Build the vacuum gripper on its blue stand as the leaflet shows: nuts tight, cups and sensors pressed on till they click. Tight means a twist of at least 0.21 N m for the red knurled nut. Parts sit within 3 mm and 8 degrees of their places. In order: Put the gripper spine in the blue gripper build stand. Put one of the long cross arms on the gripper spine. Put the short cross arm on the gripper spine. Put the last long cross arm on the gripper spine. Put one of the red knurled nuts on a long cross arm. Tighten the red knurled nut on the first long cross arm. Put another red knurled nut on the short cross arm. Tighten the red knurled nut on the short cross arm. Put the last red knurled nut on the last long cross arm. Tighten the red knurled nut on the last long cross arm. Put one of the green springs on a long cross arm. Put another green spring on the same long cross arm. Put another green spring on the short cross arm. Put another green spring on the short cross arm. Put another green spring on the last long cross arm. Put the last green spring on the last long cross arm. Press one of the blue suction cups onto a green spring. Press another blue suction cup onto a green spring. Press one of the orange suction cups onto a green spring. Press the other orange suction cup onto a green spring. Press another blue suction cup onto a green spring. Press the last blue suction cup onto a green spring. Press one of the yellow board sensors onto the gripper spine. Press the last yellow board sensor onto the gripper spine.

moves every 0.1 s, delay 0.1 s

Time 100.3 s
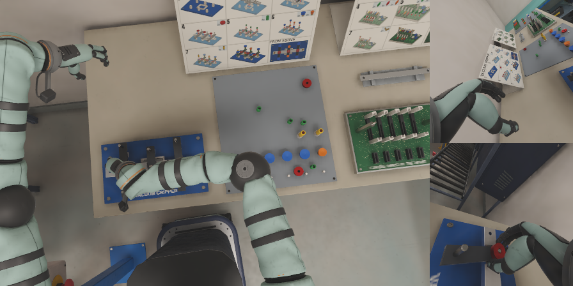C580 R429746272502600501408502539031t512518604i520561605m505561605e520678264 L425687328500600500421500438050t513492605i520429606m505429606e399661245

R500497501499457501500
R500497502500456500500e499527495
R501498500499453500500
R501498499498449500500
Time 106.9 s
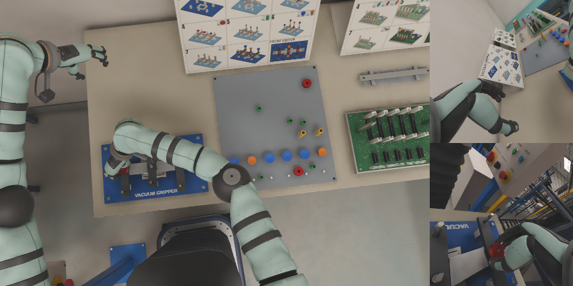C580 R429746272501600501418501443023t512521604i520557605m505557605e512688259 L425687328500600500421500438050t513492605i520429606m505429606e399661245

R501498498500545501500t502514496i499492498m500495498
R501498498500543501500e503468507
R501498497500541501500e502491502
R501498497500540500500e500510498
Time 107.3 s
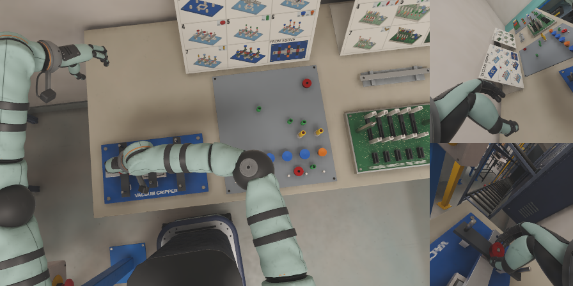C580 R429746272501600500402501518021t511523604i520557605m505556604e521676264 L425687328500600500421500438050t513492605i520429606m505429606e399661245

R501498499500545500500
R500498500501551501500t504513496
R500498500502554501500
R499497500501555500500e462506486
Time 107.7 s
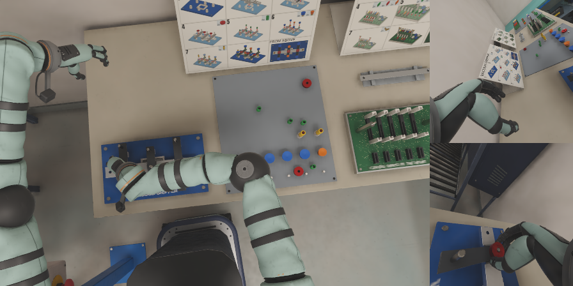C580 R429746272500600499438501578021t511523604i520557605m505556604e514682261 L425687328500600500421500438050t513492605i520429606m505429606e399661245

R499497500501555499500
R499497499501553499500
R500497499502536499500
Rt505514497m500495499
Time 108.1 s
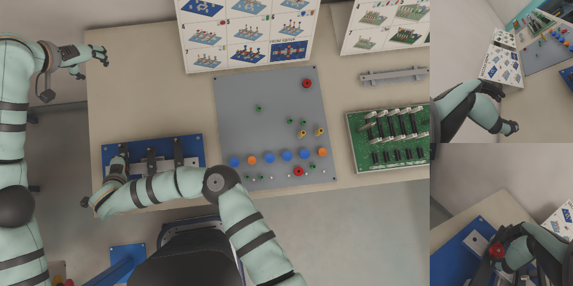C580 R429746272499600499512501599021t510522604i520557605m505556604e498683254 L425687328500600500421500438050t513492605i520429606m505429606e399661245

R500497499501503499500
hold
hold
R500498500500499499500t505512497i499494498m500496498
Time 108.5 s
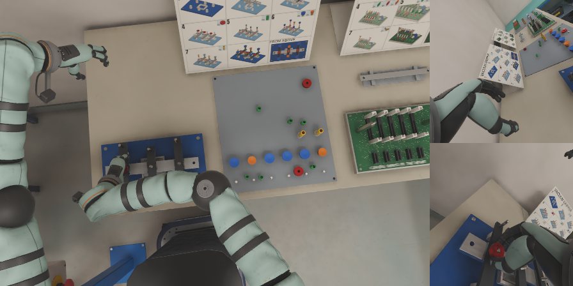C580 R429746272499600500518500598021t511522604i520557605m505556605e497683253 L425687328500600500421500438050t513492605i520429606m505429606e399661245

R500498500500498499500t502505499i500497499m500498499
R500498499500496500500t499500500i500501500m500501500
R500498499500492500500t500499500i500501500m500501500
R500498500500474500500t500498500i500502500m500502500e519498511
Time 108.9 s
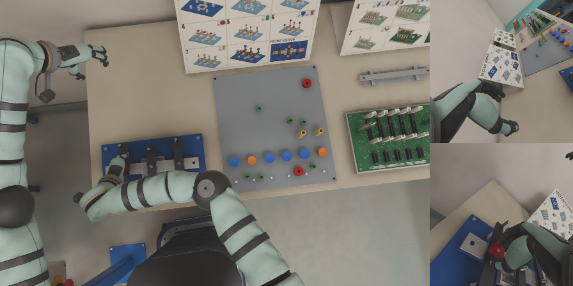C580 R429746272500600500515500599023t511522604i520558605m505556605e498683254 L425687328500600500421500438050t513492605i520429606m505429606e399661245

R501498500500455500500t500498500i500502500m500502500
R502498499500447499500t500498500i500502500m500502500
R502499499500446499500t500498500i500501500m500502500e538497515
R502498500500446500500t500499500m500501500
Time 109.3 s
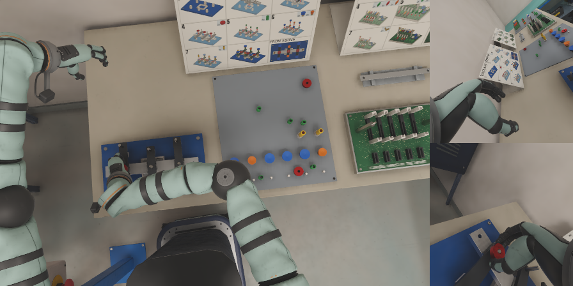C580 R429746272501600500449500586028t511519604i520560605m505559605e514682262 L425687328500600500421500438050t513492605i520429606m505429606e399661245

R502499500500446500500t501499500
R502499499499450500500m500501500e511483506
R501497500499456501500
R500497502500457501500e501513498
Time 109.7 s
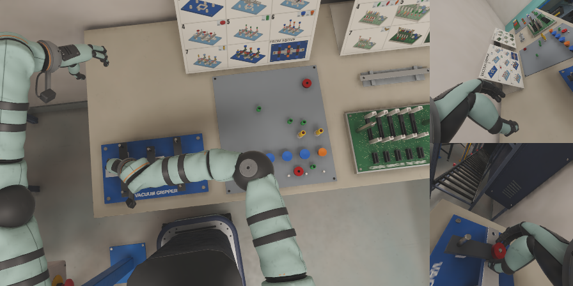C580 R429747271502600500405501533030t511518604i520560605m505560605e520677264 L425687328500600500421500438050t513492605i520429606m505429606e399661245

R500497501500454500500i500501500
R501498499499451500500t501500500
R500499499499447501500
R500499498499452501500
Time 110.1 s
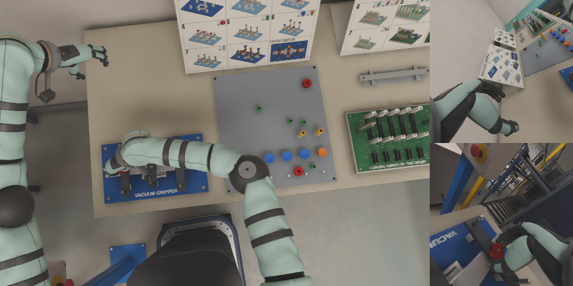C580 R429746273501600501411501455031t512518604i520561605m505561605e513688259 L425687328500600500421500438050t513492605i520429606m505429606e399661245

R500499497500473500500
hold
hold
hold
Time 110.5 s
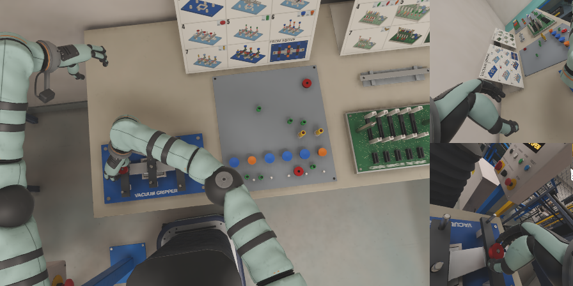C580 R428746272499600500432500427031t512518604i520561605m505561605e505689256 L425687328500600500421500438050t513492605i520429606m505429606e399661245

hold
R502498499500501500500t500501500
R501497499500502500500t500505500i500496500m500496500
R501498499500503500500
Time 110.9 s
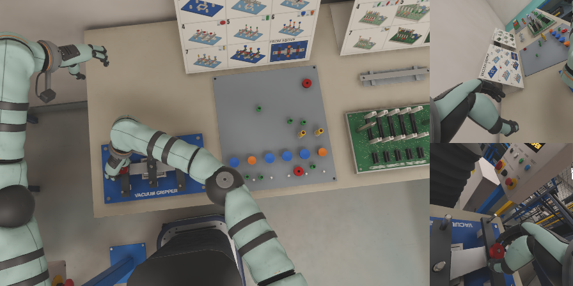C580 R429746272500600500431500428030t512518604i520561605m505561605e506689256 L425687328500600500421500438050t513492605i520429606m505429606e399661245

R502498499500508500500t500504500i500496500m500496500
R502498499500526499500t500502500i499500500m501500500
R502499499500544499500t501507498i499498499m500499499e538489517
R502499498501548501500t502513497i499495499m500496499
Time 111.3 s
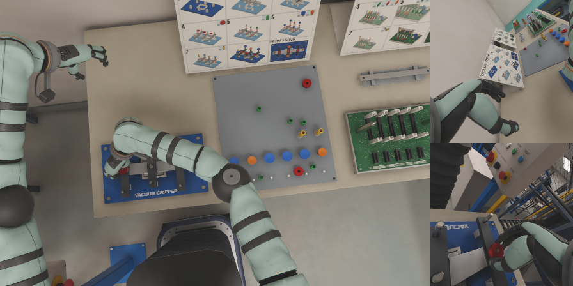C580 R429746272501600500418501443024t512521605i520558605m505557605e512688259 L425687328500600500421500438050t513492605i520429606m505429606e399661245

R502498498501545501500t503514496i499494498m500495498
R501498497500543501500i499492498m500494498e503468506
R501498497499541501500e502490502
R500498497500540501500t503513497e502514498
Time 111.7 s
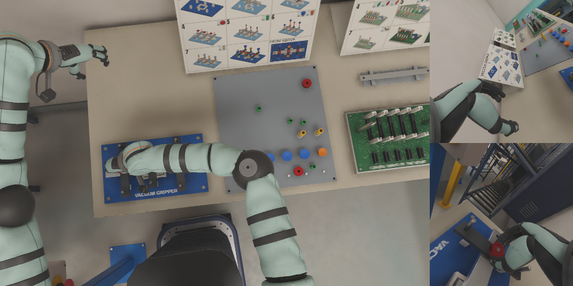C580 R429746272502600501401502510022t511523604i520558605m505557604e520676264 L425687328500600500421500438050t513492605i520429606m505429606e399661245

R500498498501545501500
R500498499501552501500
R499498500501555501500
R499498499501555500500e463506486
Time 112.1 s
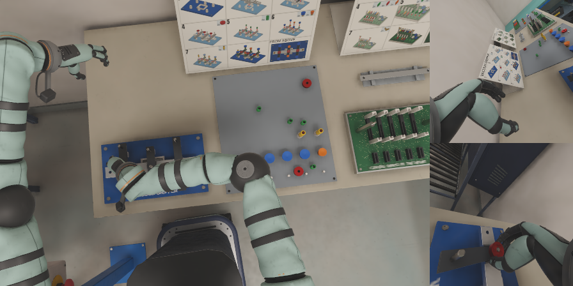C580 R430746272501600499430501572021t512523604i520558605m505556604e517681262 L425687328500600500421500438050t513492605i520429606m505429606e399661245

R499497499501554499500
R499497499502553499500e455498478
R500497499502536499500t505514496
hold
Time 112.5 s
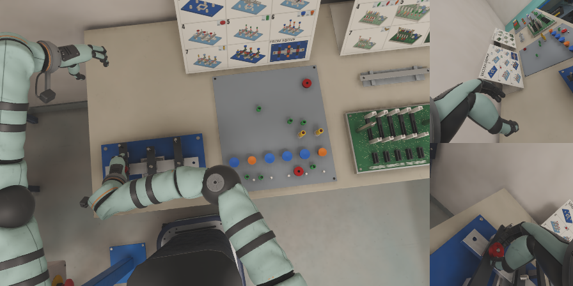C580 R429746272500600499506501600021t510523604i520557605m505556604e500682255 L425687328500600500421500438050t513492605i520429606m505429606e399661245

R500497500501503500500
hold
hold
R500498499500500500500
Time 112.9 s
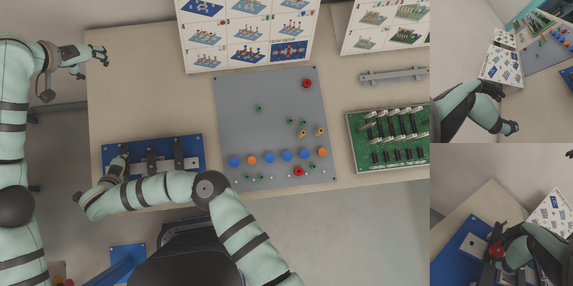C580 R429746272500600500518500598022t511523604i520557605m505556604e497682254 L425687328500600500421500438050t513492605i520429606m505429606e399661245

hold
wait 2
Rm500495499
R500498500501499500500t502506499i500497500m500498500
R500498500501498499500t500499500i500501500m500500499
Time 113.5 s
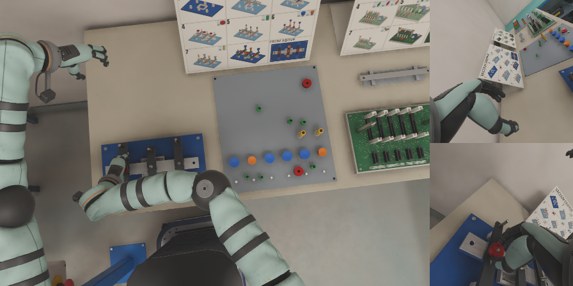C580 R429746272500600499518501598022t511523604i520558605m505556605e497682254 L425687328500600500421500438050t513492605i520429606m505429606e399661245

R500498500500497499500m500501500
R500498500500492500500t500499500i500502500m500502500
R500498500500474500500t500499500i500502500m500502500
R501499499500456500500t501499500m500502500
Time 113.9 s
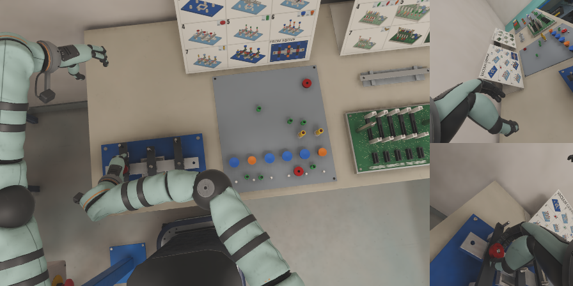C580 R429746272500600500511500599025t510520604i520559605m505558605e499682254 L425687328500600500421500438050t513492605i520429606m505429606e399661245

R502498499500447500500t501499500i500499500m500502500e541498519
R503498499500445500500i500499500
R502499499499446501500m500500499
R501499499499446501500t500498500m500499500e524491508
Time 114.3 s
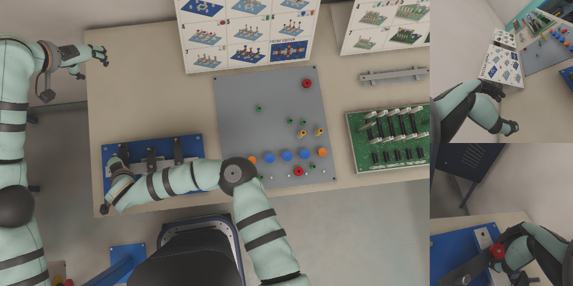C580 R429746272501600500432501573028t511519604i520559605m505560605e518681263 L425687328500600500421500438050t513492605i520429606m505429606e399661245

R501498499499450500500e511483505
R501497500499456501500t500499500
R500497501500457501500
R500497501500454501500m500501500
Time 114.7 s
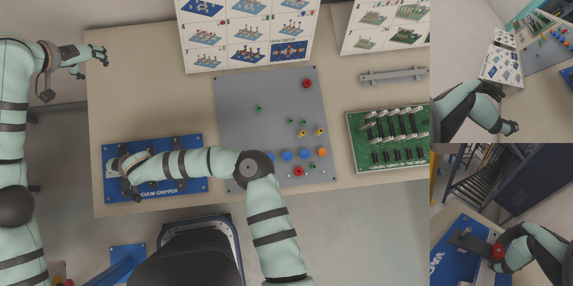C580 R429747272502600500401502517029t511518604i520560605m505559605e521677264 L425687328500600500421500438050t513492605i520429606m505429606e399661245

R501498500499451500500i500501500
R501499499499448500500t501500500
R501499497499453501500
R501498497499473501500
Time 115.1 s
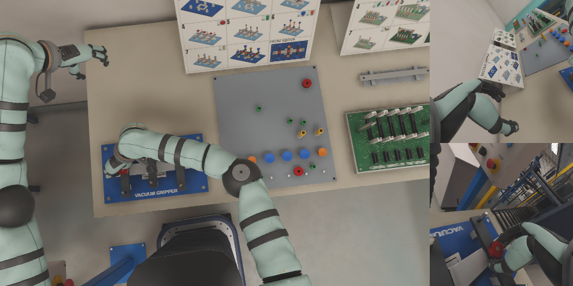C580 R429746273501600501416501445031t512518604i520562605m505560605e512688259 L425687328500600500421500438050t513492605i520429606m505429606e399661245

hold
hold
R502498499m500501500
Rt500504500i500497500m500497501
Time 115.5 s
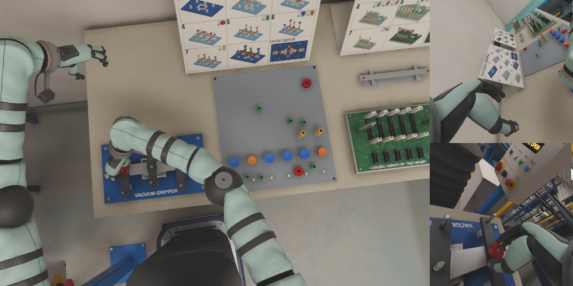C580 R429746272500600499432500427030t512518604i520561605m505560605e505689256 L425687328500600500421500438050t513492605i520429606m505429606e399661245

R501498499501501500500t500505500i500496500m500496501
R501498499501502500500t500505500i500496500m500496500
R501499499501503500500t501501500i501500500m500500499
R502499499501511500500t501506498i500498499m500498498
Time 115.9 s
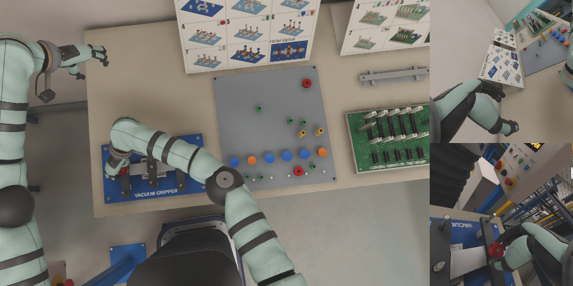C580 R429746272500600500430500428024t512521605i520559605m505558606e506689256 L425687328500600500421500438050t513492605i520429606m505429606e399661245

R502498499500530500500t501512497i499495499m500495498
R502498500500546500500t501514496i499494498m500494498e538489517
R502498499500548501500i499493499
R501498498500545501500t502513497i499492499m500494499
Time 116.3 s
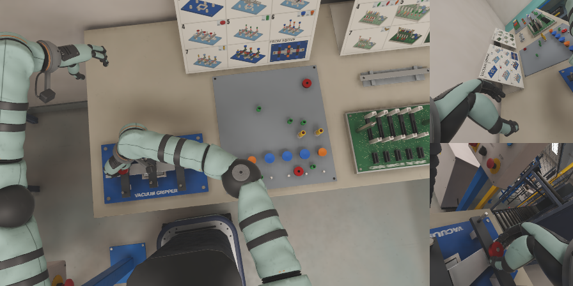C580 R429746273502600501404502472021t512524604i520558605m505556604e520683263 L425687328500600500421500438050t513492605i520429606m505429606e399661245

R501498497500542501500e502470506
R501499497500540501500e502494501
R500499497500541501500
R500498498501547501500t504511497i499495498m500496498
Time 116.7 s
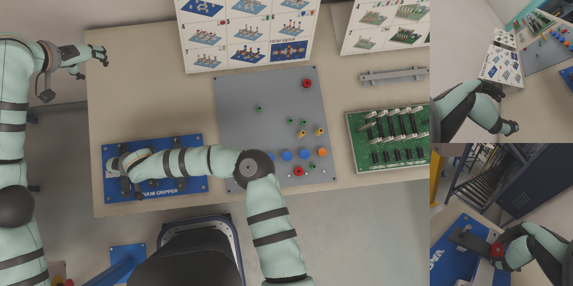C580 R429746272501600500407501535021t511523604i521557605m505556605e520678264 L425687328500600500421500438050t513492605i520429606m505429606e399661245

R500498499501552500500t504509498m500497499
R499498499501554500500t504508498i499496499
R499498499501554500500t503509498
R499498500502555500500t503511497i499495499
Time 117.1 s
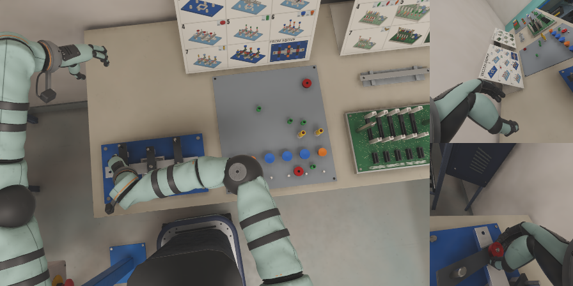C580 R430746272500600499460501591022t512522604i520557605m505555605e509682259 L425687328500600500421500438050t513492605i520429606m505429606e399661245

R499498499502551499500t504512497
R499498499501531499500i499496499
R500498499
hold
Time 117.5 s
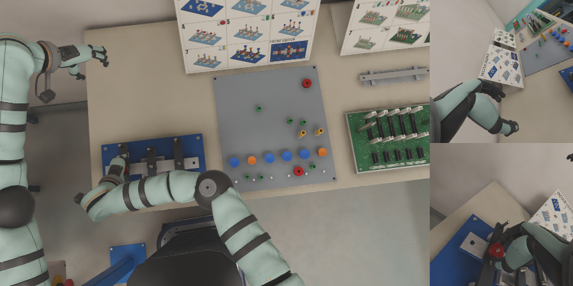C580 R429746272499600500516500599022t511522604i520557605m505556605e498683254 L425687328500600500421500438050t513492605i520429606m505429606e399661245

hold
R501498499500500500500
hold
hold
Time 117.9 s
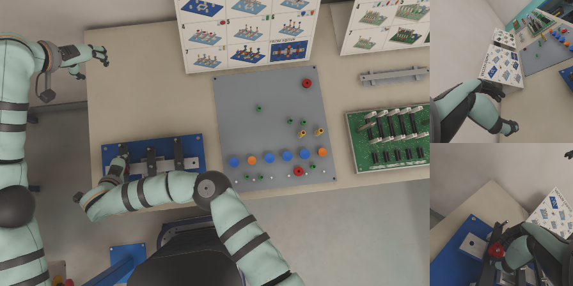C580 R430746272499600500517500598022t512522604i520557605m505556605e498683254 L425687328500600500421500438050t513492605i520429606m505429606e399661245

hold
R500498500500499499500t504510498
R499498500500498499500t502504499i500498499m500498499
R499498500500497499500t500499500i500501500m500501500
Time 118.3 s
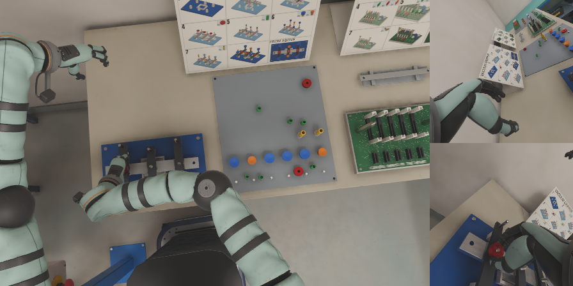C580 R429746272499600500516500599022t511522604i520557605m505556605e498683254 L425687328500600500421500438050t513492605i520429606m505429606e399661245

R500498500500492499500t500499500
R500499499500474499500t500499500i500502500m500502500
R501499499500456500500t501499500i500503500m500503500
R502498499500448500500t501498500m500503500e540497519
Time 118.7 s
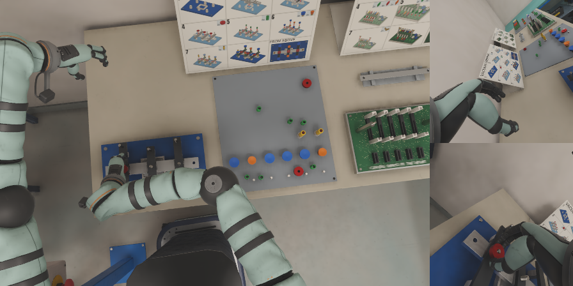C580 R429747272500600500478500598027t511520604i520560605m505559605e506684258 L425687328500600500421500438050t513492605i520429606m505429606e399661245

R502498499500446500500t500498500i500501500
R502499499499445500500
R502499499499446499500t500499500
R501498499499450500500e510482506
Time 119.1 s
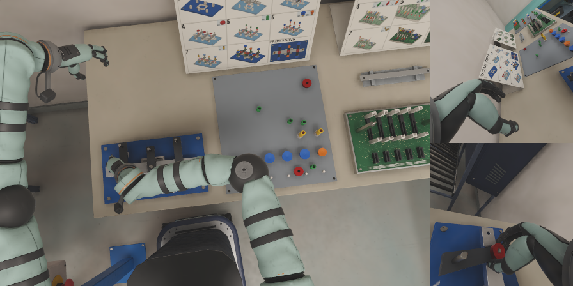C580 R429747272501600500418501558030t512518604i520561605m505561605e518682263 L425687328500600500421500438050t513492605i520429606m505429606e399661245

R501498500499456501500
R500497502500458500500e500512498
R500497501500454500500t501500500
R501498499499450500500
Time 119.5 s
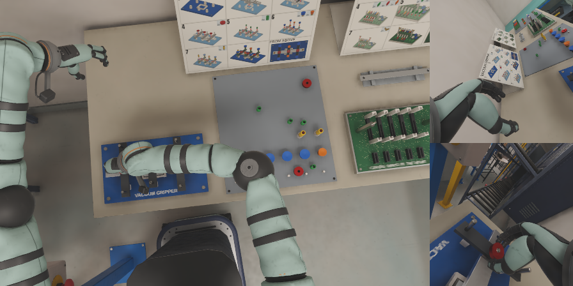C580 R429746272502600502400502492030t512518604i520561605m505561605e521679264 L425687328500600500421500438050t513492605i520429606m505429606e399661245

R501499499499448500500m500501500
R500499498499453500500
R500499497499473500500
R501498497500492500500
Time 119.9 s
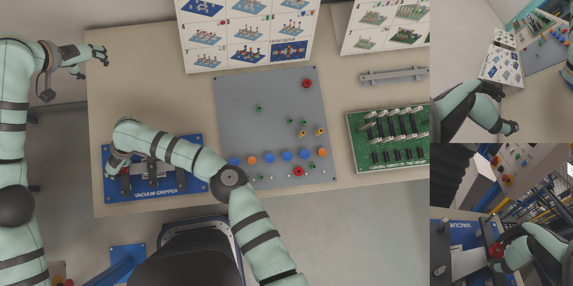C580 R429746272500600500429500429031t513518604i520561605m505561605e508689257 L425687328500600500421500438050t513492605i520429606m505429606e399661245

hold
hold
R502499500
Rt500501500
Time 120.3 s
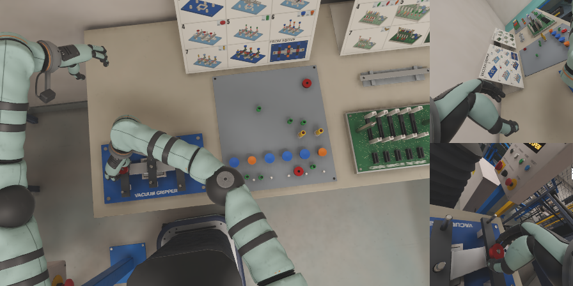C580 R429746272500600500431500427031t513518604i520561605m505562605e506689256 L425687328500600500421500438050t513492605i520429606m505429606e399661245

Rt500505500i500496500m500496500
R500498498500501500500
R501498499500503500500t500504500i500496500m500496500
R502499499500505500500t500502499i500501500m500501500
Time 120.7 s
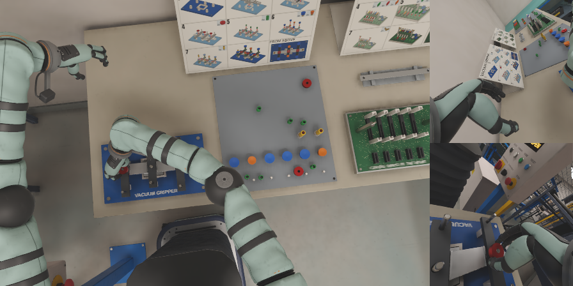C580 R429746272500600500430500428025t513520605i520558605m505558605e505689256 L425687328500600500421500438050t513492605i520429606m505429606e399661245

R502499499501520500500t501507498i500498499m500499499
R501499499501540499500t501513497i499495499m500496499e537492516
R502498499500548500500t502514496i499493498m500494498
R502498498500546501500t502514497
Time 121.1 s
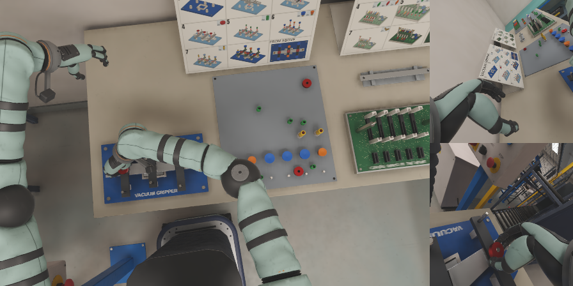C580 R429747273502600501407502463022t512523604i520558605m505556604e515687260 L425687328500600500421500438050t513492605i520429606m505429606e399661245

R501498497500543501500i499492498
R501498497500541501500t503513497m500495499e501481504
R500498497500540501500e501505499
R500498498501544501500
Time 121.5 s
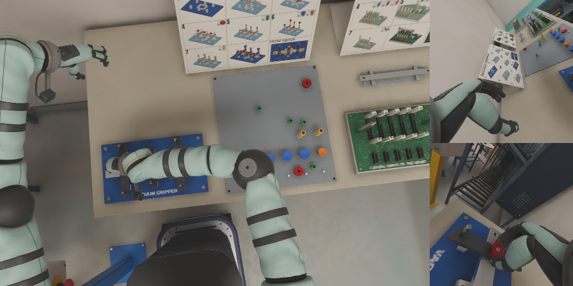C580 R429747272501600500406501535021t511523604i520557605m505556605e521677264 L425687328500600500421500438050t513492605i520429606m505429606e399661245

R500498499501550501500
R499498499501553500500
R499498500502555500500
R499498500502555500500t505513497i499494499e458504483
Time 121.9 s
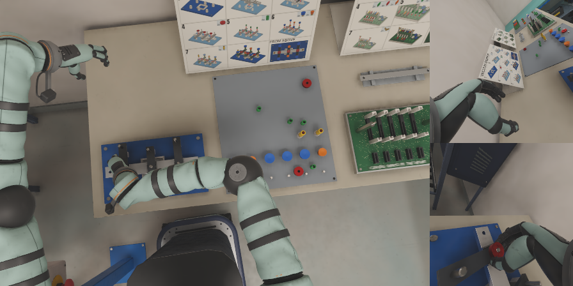C580 R429747272500600499450501586021t510523604i520557605m505556605e514681262 L426687328500600500421500438050t513492605i520429606m505429606e399661245

R499498500501555499500t507513497m500496498
R500497499501542499500t509512497
R500497499501520499500t511508498i499497499m499497498
Rt511507499i498498500m499497499
